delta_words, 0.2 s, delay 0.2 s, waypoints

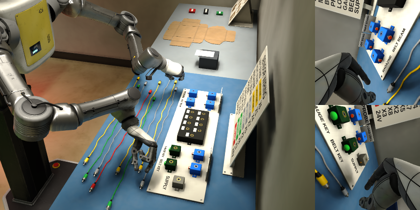R -49 847 830, -15 76 -64, 97 1 -23, 10, tips 15 31 134, 16 69 135, 7 47 80, -11 43 71. L 101 847 1458, 15 76 64, -97 0 23, 10, tips 16 -32 134, 17 -69 135, 7 -47 80, -11 -44 72. Base. Camera 926, 0 57 82, 100 -1 0

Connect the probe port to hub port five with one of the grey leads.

R right 2 down 13 tipnear 1 open 1t500500500i500501500m500500500r500500500 L down 12 away 1 tipaway 1 open 1t500500500i500499500m500500500r500500500 B500500500
